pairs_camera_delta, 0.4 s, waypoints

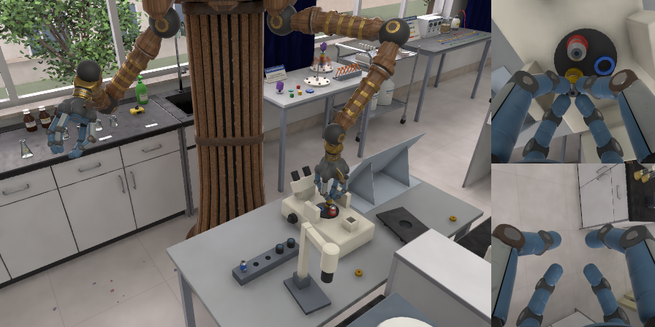R -584 -42 1246, -17 96 -21, -98 -16 9, 50, tips 0 -35 179, 35 0 179, 0 35 179, -35 0 179. L 343 127 1554, 6 83 55, -59 47 -66, 17, tips 0 19 177, 18 0 176, 0 -18 177, -18 0 177. Base. Camera 1073, -2 -85 -52

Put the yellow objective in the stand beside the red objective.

R: position x=+1 y=+0 z=+0 grip=-1 thumb thumb_x=+0 thumb_y=+0 thumb_z=+0 index index_x=+0 index_y=+0 index_z=+0 middle middle_x=+0 middle_y=+0 middle_z=+0 ring ring_x=+0 ring_y=+0 ring_z=+1 | L: position x=+1 y=-2 z=+0 rotation rx=-3.1 ry=-38.6 rz=-25.0 grip=+1 thumb thumb_x=+0 thumb_y=+1 thumb_z=+0 index index_x=+1 index_y=+0 index_z=+0 middle middle_x=+0 middle_y=-1 middle_z=+0 ring ring_x=+0 ring_y=+0 ring_z=+0 | base forward=+0 left=+0 turn_left=+0.0
